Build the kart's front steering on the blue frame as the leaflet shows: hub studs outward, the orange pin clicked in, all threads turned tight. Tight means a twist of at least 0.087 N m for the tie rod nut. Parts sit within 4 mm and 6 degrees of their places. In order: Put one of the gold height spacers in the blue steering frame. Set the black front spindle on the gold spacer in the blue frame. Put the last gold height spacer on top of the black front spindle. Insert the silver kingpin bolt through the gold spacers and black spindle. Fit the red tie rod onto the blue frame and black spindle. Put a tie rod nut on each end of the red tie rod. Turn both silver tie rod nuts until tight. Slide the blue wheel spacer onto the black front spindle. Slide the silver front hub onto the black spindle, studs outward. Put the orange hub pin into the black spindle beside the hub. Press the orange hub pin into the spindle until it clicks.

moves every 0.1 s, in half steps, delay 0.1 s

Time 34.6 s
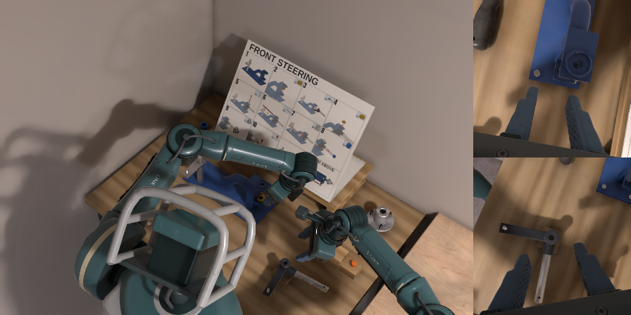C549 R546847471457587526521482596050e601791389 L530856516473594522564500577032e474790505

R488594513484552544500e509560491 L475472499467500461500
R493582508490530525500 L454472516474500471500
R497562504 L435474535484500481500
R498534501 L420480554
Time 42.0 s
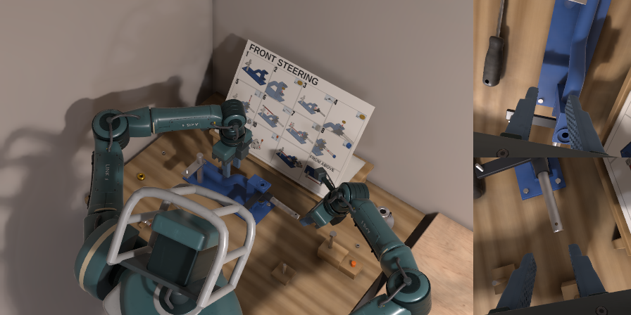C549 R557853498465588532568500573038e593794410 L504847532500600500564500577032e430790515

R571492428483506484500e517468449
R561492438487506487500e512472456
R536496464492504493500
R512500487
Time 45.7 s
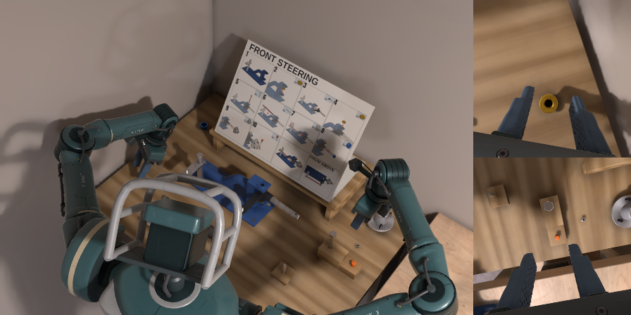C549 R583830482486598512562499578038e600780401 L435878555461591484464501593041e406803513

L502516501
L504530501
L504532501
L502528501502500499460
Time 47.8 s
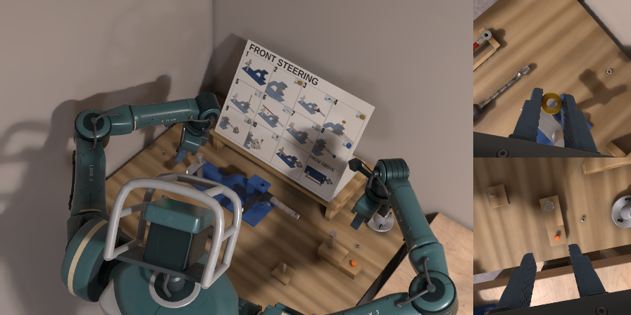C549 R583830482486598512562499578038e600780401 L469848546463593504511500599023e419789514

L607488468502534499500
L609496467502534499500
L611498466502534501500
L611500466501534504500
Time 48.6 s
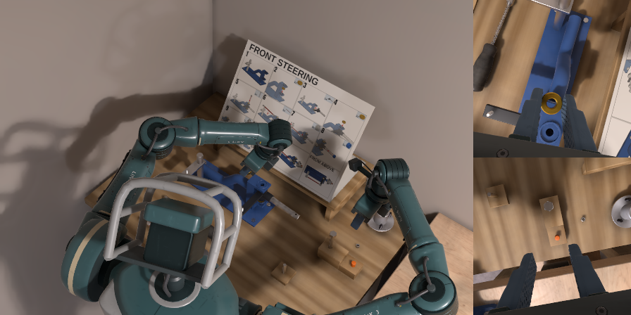C549 R583830482486598512562499578038e600780401 L516846531467591524559500581023e458787507

L540526488500508500500
L517520495500502500500
hold
hold
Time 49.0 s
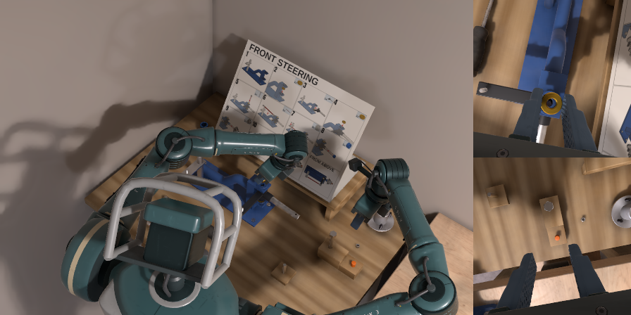C549 R583830482486598512562499578038e600780401 L524850528467591526563500577023e468791503

hold
L502510499
L501520498
L501522498
L500516500
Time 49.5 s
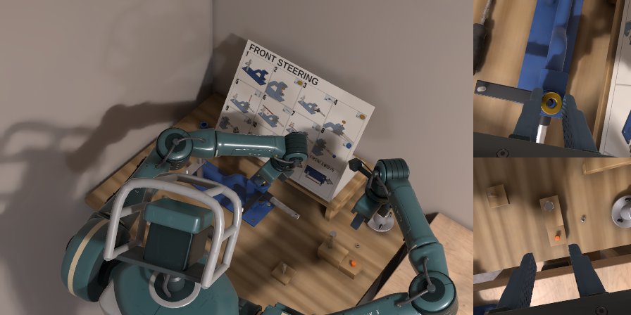C549 R583830482486598512562499578038e600780401 L524852528467591526563500577023e468792503

L500512500
L500508500
L500506500
hold
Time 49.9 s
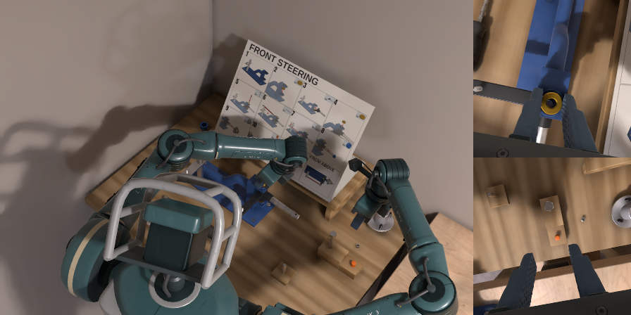C549 R583830482486598512562499578038e600780401 L524854528467591526563500578023e468793503

hold
R482532516499500498497 L500506500500500500513
R464566532 L499500498500502500505
R454584541 L494474495498506501500
R453586539 L484444490492514502500
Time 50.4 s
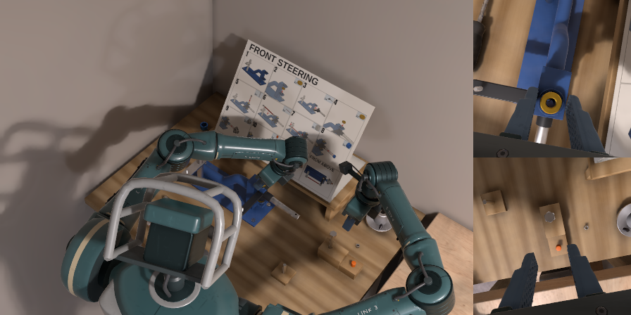C549 R578839486487599511562499578035e600781405 L524854528467591527564501577028e468793503

R464576526 L469442474479546506500
R481562514 L453462462466578512500
R493536506 L444482454462594513500
L442498453462598512500
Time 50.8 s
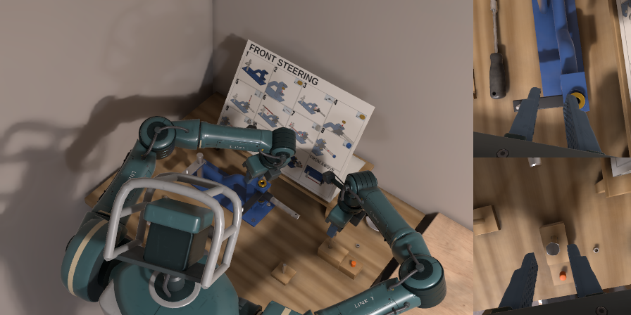C549 R571854491487599511562499578035e598786414 L516844522472593523589516543028e459786506

R500500500 L441514451466600510500
L444526452467600508500
L446534454469600507500
R500500500500502500500 L447540455471600507500e436524515
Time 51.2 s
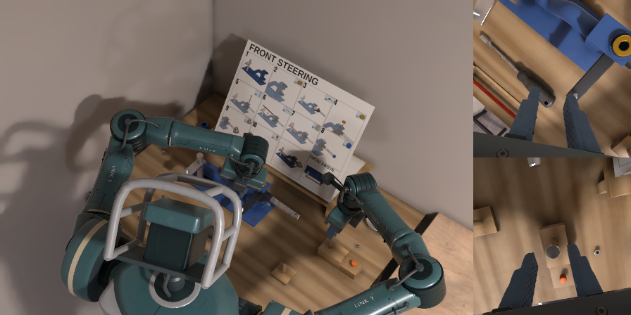C549 R571855491487598512562499578035e599787414 L504847511481597517591524467028e442787512

L449544457474602504500e439528512
R500498500500500500500 L450542459476602503500e440532510
L450542459477602501500e439532506
R500500500 L449544457479604500500
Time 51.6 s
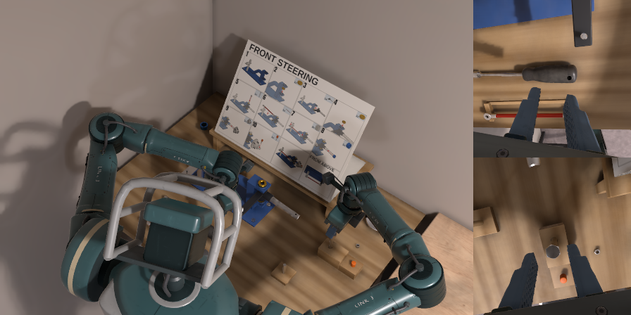C549 R571855491487598512563499578035e599787414 L493856502489599510541514410028e428793515

L449542457482602497500
L451542456486602494500
L452542460488600493500
L455542461489592493500
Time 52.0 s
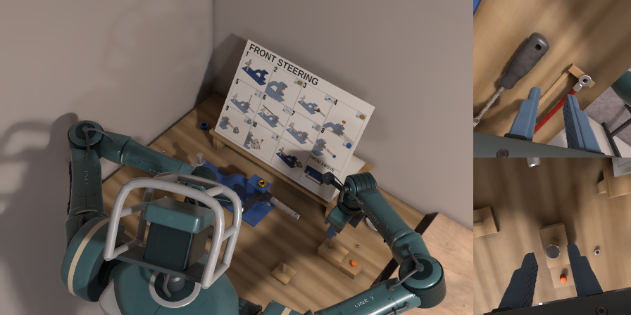C549 R571855491487598512563499578035e599787414 L482865493498600503466502406028e414800515

L466546471494556495500e464520492
L478550482
L489534491
L495512497500500500500
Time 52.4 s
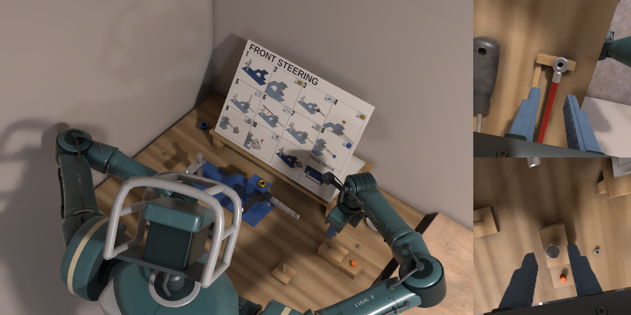C549 R571855491487598512563499578035e599786414 L475875487501600500437500423028e405806513

hold
hold
R500522500
R500540500500502500465
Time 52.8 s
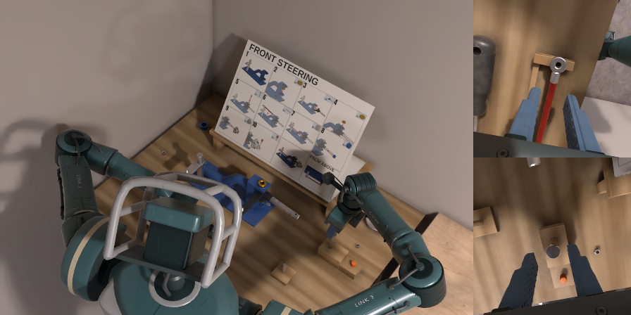C549 R571855491487598512563499578035e599786414 L475876487501600500437500423028e405807513

R500532500
hold
hold
hold
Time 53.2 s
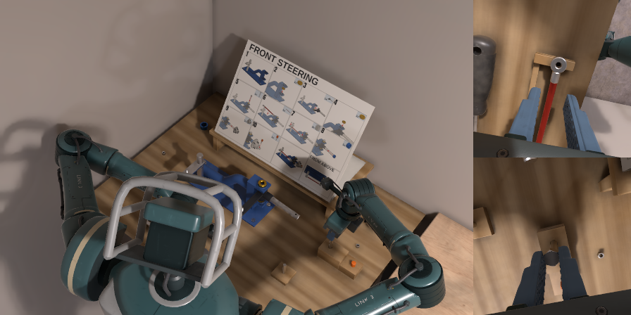C549 R571860491487598512564499577017e599789415 L475875487501600500437500423028e405807513

hold
R500494500
R500470500
R500442500
R500428500e493470490
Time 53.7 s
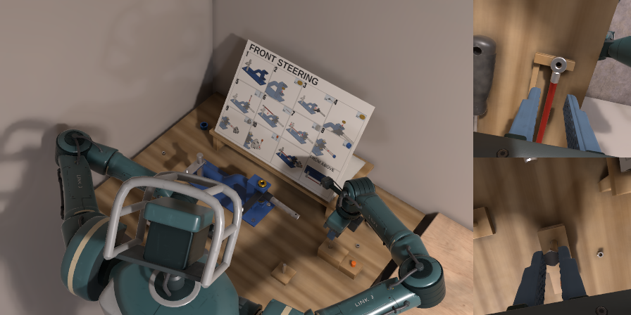C549 R571858491487598512563499577016e599788415 L475876487501600500437500423028e405807513

R496432501e490470495
R472440511e484470509
R444446523e477470528
R423450536e464470548
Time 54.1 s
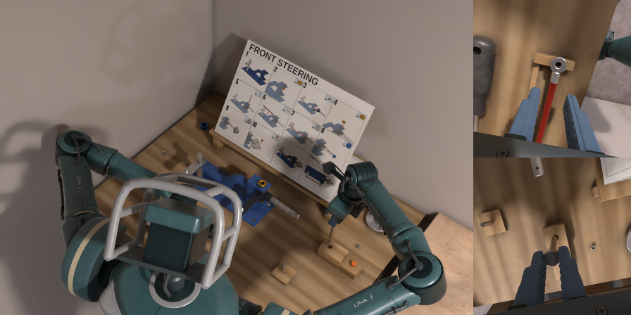C549 R569844492487598512564499577016e597782414 L475875487501600500437500423028e405807513

R415450551e454470562
R414456561e442474572
R415464572e435482576
R417470577e428490578
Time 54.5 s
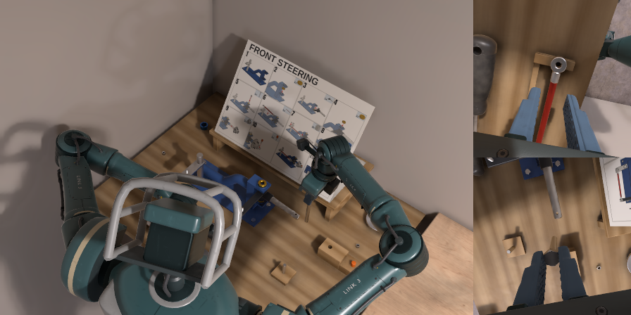C549 R552833502487599511563499577016e587775427 L475875487501600500437500423028e405807513

R419472579500498500500e421496576
R422472580e412502575
R426476574e411508566
R443492559502500501500e430512551
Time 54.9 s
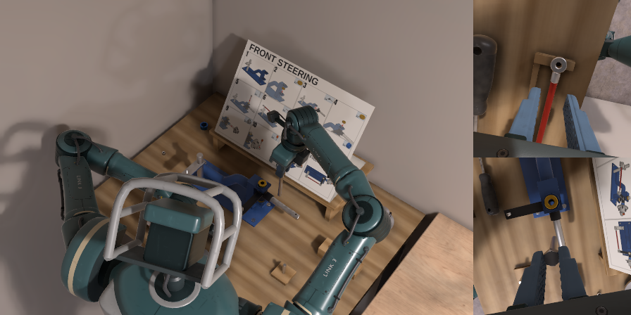C549 R534827519487599511563500578016e569774444 L475875487501600500437500423028e405807513

R463508538
R483510520 L502500499
hold
hold
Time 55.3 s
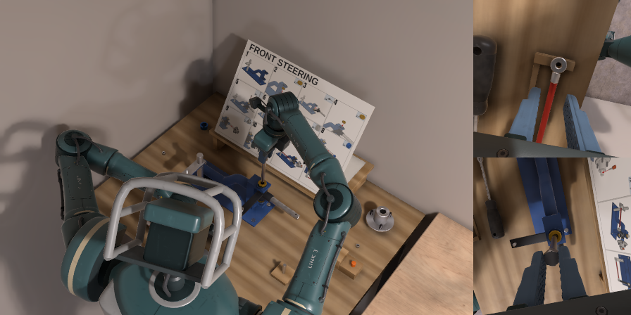C549 R525827528487598511563500578016e558777452 L475876487501600500437500423028e405807513

hold
hold
R502502499
R502508501
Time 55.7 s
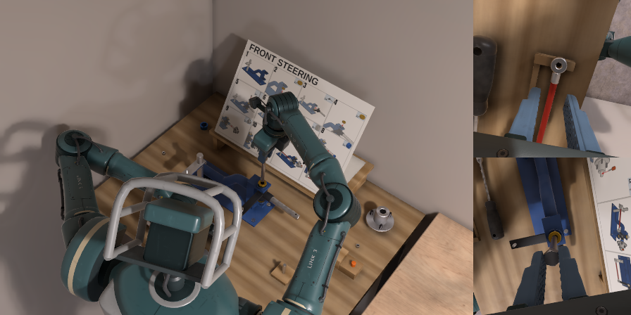C549 R525827529486598512563499578016e558777452 L475876487501600500437500423028e405807513

R502512501
R500514500
R500516500
R500518500
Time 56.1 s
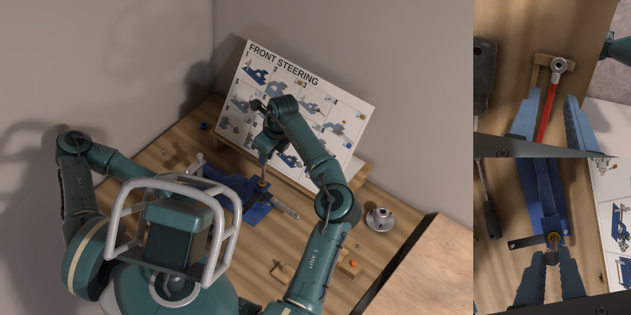C549 R525829529486598512563499578016e559778452 L475876487501600500437500423028e405807513

R502518499
R502520499
R500520500
R500520500
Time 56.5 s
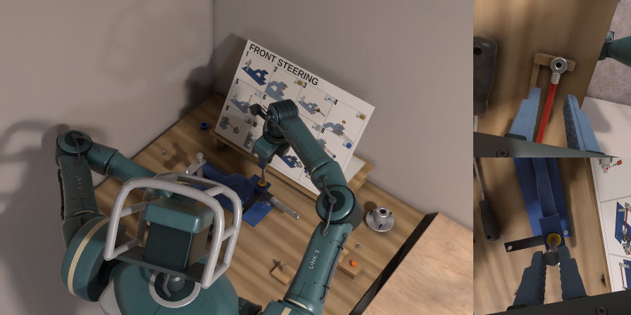C549 R525834529486598512563499578016e560779452 L475875487501600500437500423028e405807513

R500514500
R500506500
hold
hold
R500518500
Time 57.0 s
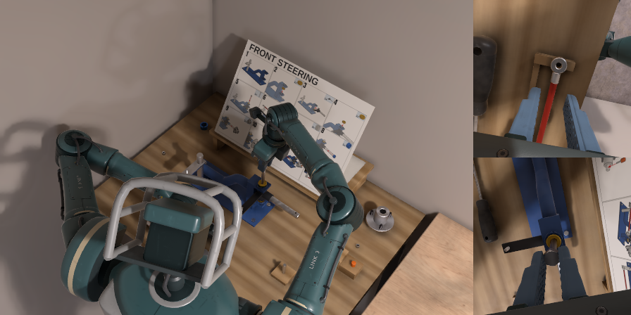C549 R525836529486598512563499578016e560781452 L475876487501600500437500423028e405807513

R500534500
R500542500
R500538500
R500532500
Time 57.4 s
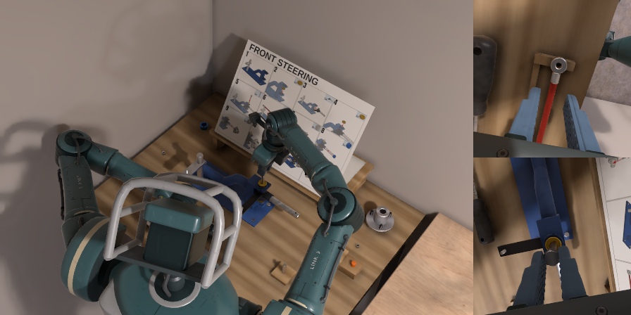C549 R525842529486598512563499578016e561783453 L475876487501600500437500423028e405807513

R500524500
R500522500
R500524500
R500524500
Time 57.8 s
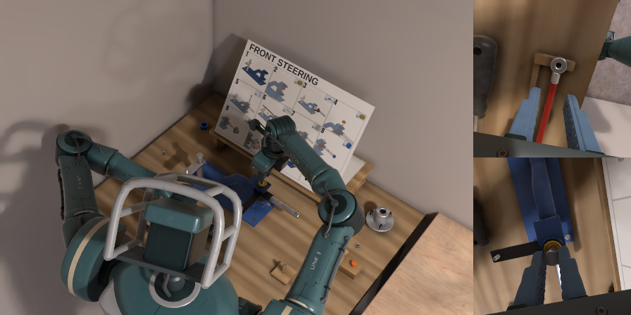C549 R525848529486598512563499578016e562786454 L475875487501600500437500423028e405807513

R500520500
R500516500
R500514500
hold
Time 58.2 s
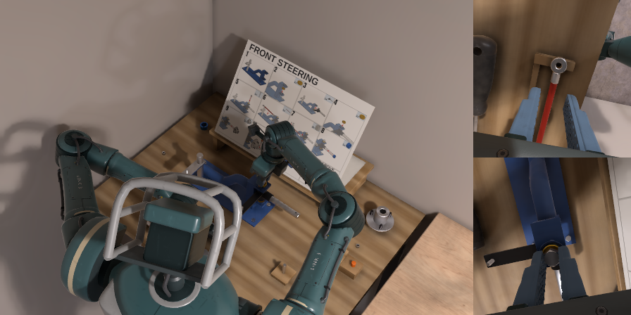C549 R525852529486598512563499578016e562788454 L475875487501600500437500423028e405807513

hold
L499516502
L497530503498498501500
L496532501
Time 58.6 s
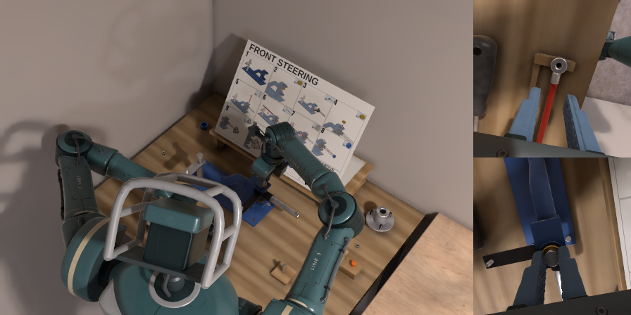C549 R525853529486598512563499578016e562788454 L475877487501600500437501423028e405808513

R500506500499500498514 L500528500500500500472
L502516499
L500506500
hold
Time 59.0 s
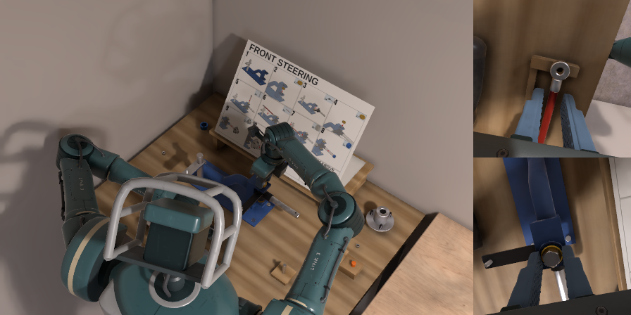C549 R525853529487598512563499578028e562788454 L475882487501600499437500422016e405811513

hold
hold
R502494501500500500496 L500496500
R510470497500498500500 L500484500
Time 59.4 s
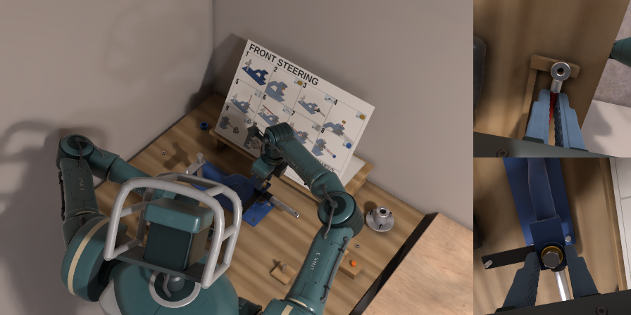C549 R525853529487598512563499578030e562788454 L475882487501600499437500422008e405811513

R524448489500492500500 L500470500
R558462470503468495500 L500464500
R593486455503444489500e564486456 L506464505
R610502448503434489500e568494450 L526460525
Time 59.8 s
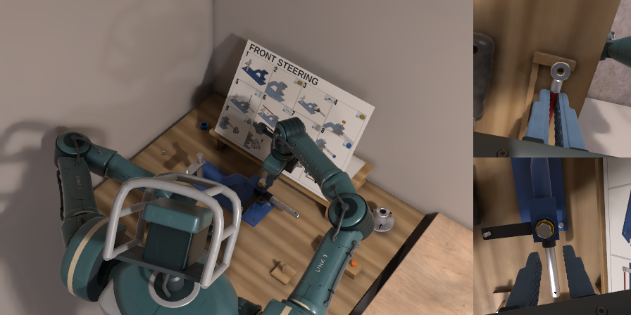C549 R534846525488599511549496587026e567785450 L475876487501600499437500422008e404808513

R612506448501430489500 L552450547e540468509
R610518448501428489500 L568442561
R606530451501428489500 L574438565
R599546455499430490500 L572442564
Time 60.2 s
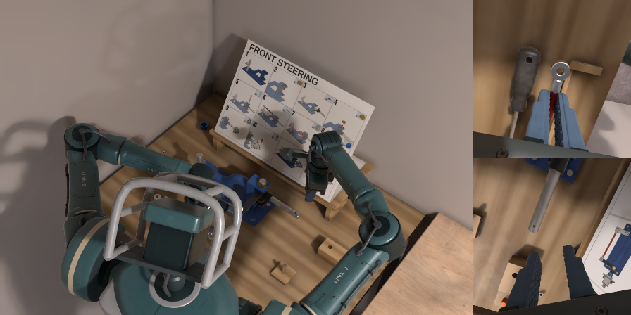C549 R558848513492599508499492600026e582785439 L486865498501600499437499422008e411802515

R596558458499430490500 L567446563
R591570462499430490500 L554468555
R589576463497428490500 L542488544
R582574467496432493500 L522500525
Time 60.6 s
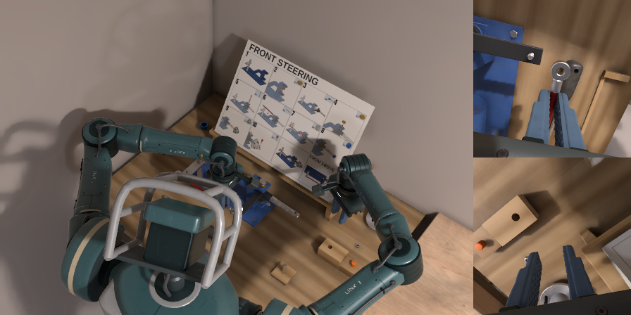C549 R579862504497600504448495586026e592793430 L500856510501600499437499422008e423798516

R573568472496442495500
R550562479499466496500
R528556488e505520494
R510534497 L500500500501500502500
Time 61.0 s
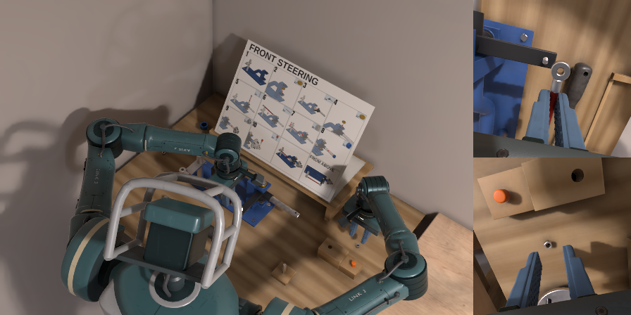C549 R592876499500600501423499563026e596801426 L501856512501600499437500422008e425799516

R501510502 L500500500
hold
hold
R500500500500498500500
L501500502
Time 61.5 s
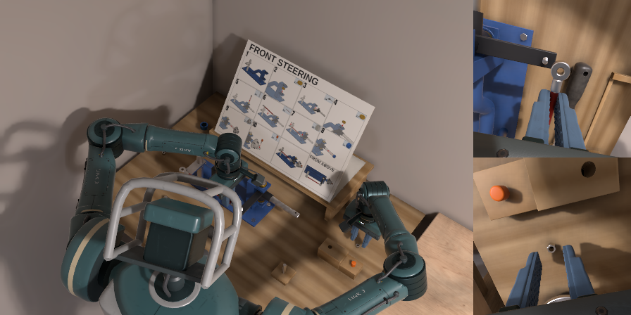C549 R593879499500600501423499563026e596802426 L501856512500600499437500422008e426798516

R500500500500500500500 L510502512
L519504521503502503500
L515508516
L506510507503500503500
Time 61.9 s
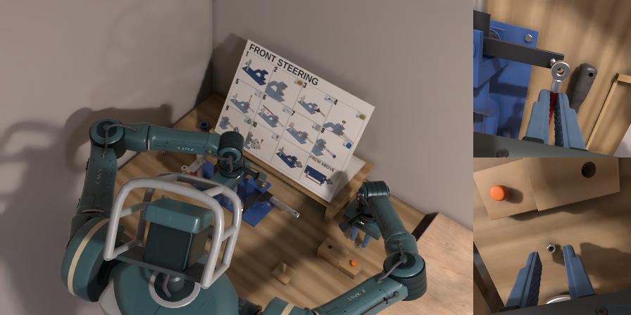C549 R593879499500600501422499563026e595802426 L503857514499600500437500423008e428799516

L500512500503500503500
L499512498503500503500
L498510501
hold
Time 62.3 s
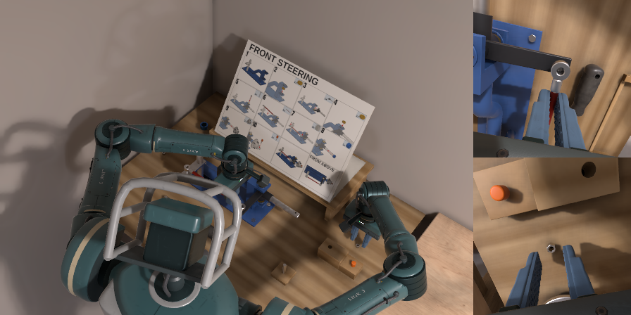C549 R593879499500600501422499563026e595802426 L504859515497600502436500423008e430799516

L499504502
L498506501498500499500
L500508500497500497500
L500508500497500497500
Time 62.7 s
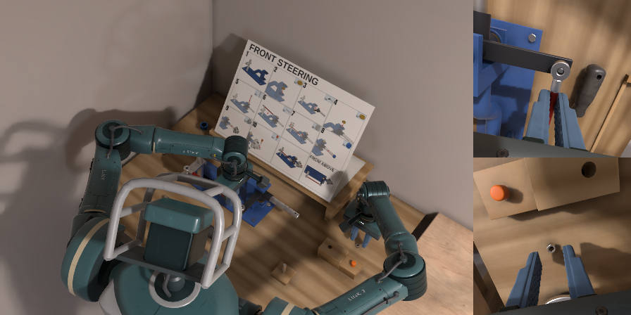C549 R593879499500600501422499563026e595802426 L504861515497600501436499423008e430800516

L500508500497500497500
L500506500
L500504500499500498500
hold
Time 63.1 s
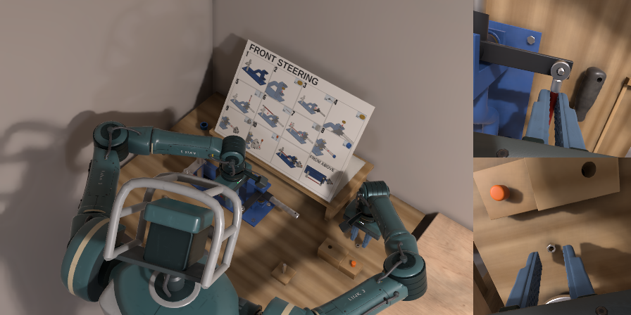C549 R593879499500600501422499563026e595802426 L504862515500600499437499423008e428802516

hold
L500502500500500500514
hold
hold
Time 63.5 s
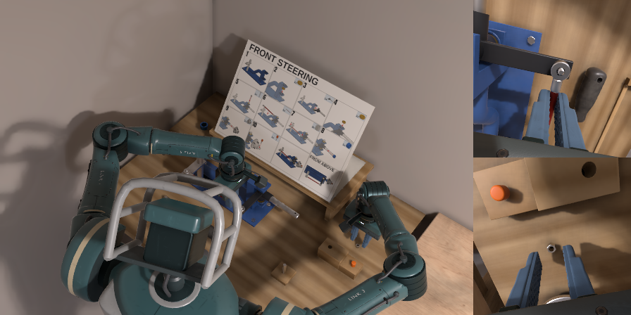C549 R593879499500600501422499563026e595802426 L504862515500600500436500423008e428802516

hold
L497484503
L492454509e489472497
L482446522500478500504
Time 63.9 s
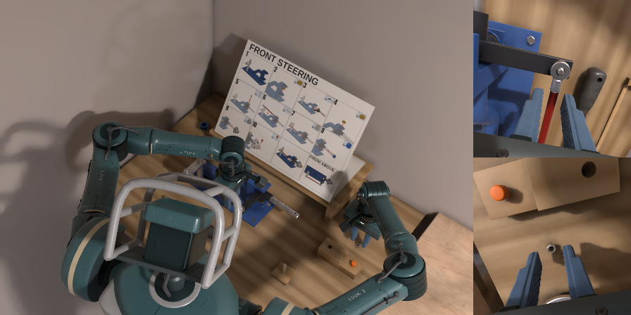C549 R593879499500600501422499563026e595802426 L504861515500600499436500423022e428801516

L466466540498436501500
L455486553498408501500
L451492559500400500500
L453490558500398500500
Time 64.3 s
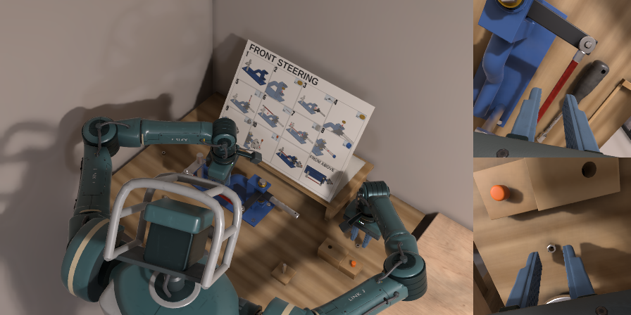C549 R593879499500600501422499563026e596802426 L497853523500600499472499404026e422797516

L452490556501398502500e469490495
L450492557501396502500e471488494
L452494556500398500500e471492494
L452492556500398500500
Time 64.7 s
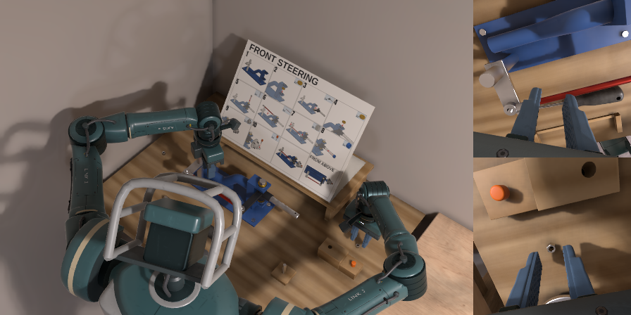C549 R593879499500600501422499563026e596802426 L487851536500600499547499412026e414796514

L451492559501398502500
L451494559501398502500
L452496556501400502500
L452500556501398502500
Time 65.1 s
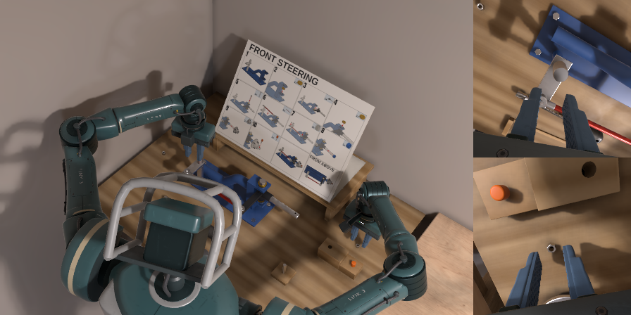C549 R593879499500600501422499563026e595802426 L476850549500600499595499469026e410795513

L452508556500398500500
L452518554500396500500e496500499
L455528551501398502500e500504500
L460536548501398502500
